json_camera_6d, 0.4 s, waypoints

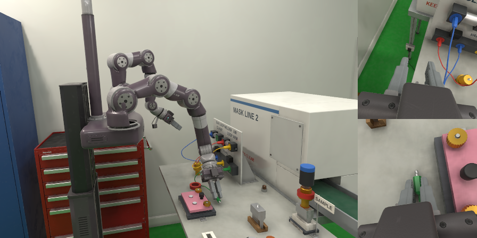R 171 343 1136, 19 87 -46, -97 8 -25, 14. L -4 50 1587, 72 58 38, 35 17 -92, 33. Base. Camera 594, -3 -98 -19
{"right": {"position": [0.171, 0.343, 1.136], "rotation": [0.181, -0.488, -0.854, -0.966, 0.076, -0.248], "gripper": 0.014}, "left": {"position": [-0.004, 0.050, 1.587], "rotation": [0.604, -0.793, 0.083, 0.350, 0.170, -0.921], "gripper": 0.033}, "base": [0.000, 0.000, 0.000]}

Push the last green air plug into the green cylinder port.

{"right": {"position": [0.152, 0.235, 1.135], "rotation": [0.482, -0.524, -0.702, -0.765, 0.139, -0.629], "gripper": 0.000}, "left": {"position": [-0.006, 0.049, 1.587], "rotation": [0.603, -0.794, 0.083, 0.350, 0.170, -0.921], "gripper": 0.033}, "base": [0.000, 0.000, 0.000]}
